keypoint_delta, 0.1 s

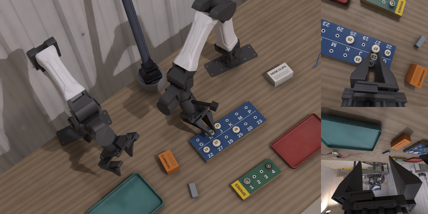R -291 1524 727, 52 78 -34, 44 9 89, 75. L -6 1585 858, 42 79 -45, -73 0 -68, 18. Camera 1649, -10 85 52, 99 11 0

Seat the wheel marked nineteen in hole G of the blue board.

R500500500 L473499502493500497489501488
